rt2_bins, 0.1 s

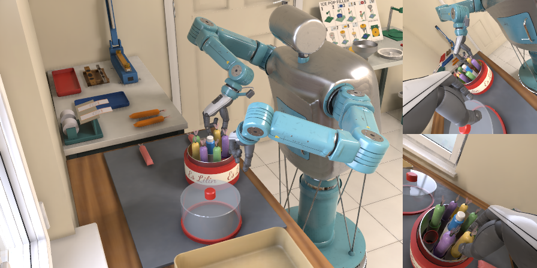R 470 -1 154, 5 20 -98, 99 -17 1, 11, tips 15 27 124, 15 63 125, 6 43 69. L 513 265 210, 0 0 -100, -5 100 0, 16, tips 15 -25 125, 15 -69 125, 7 -43 74. Base. Camera 1002 1188 928, -32 -80 -51, -92 40 -4

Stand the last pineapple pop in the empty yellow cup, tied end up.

0 128 128 127 128 128 128 255 128 128 128 128 128 128 128 128 128 128 128 128 128 128 128 212 128 128 128 128 128 128 128 128 128 128 128 128
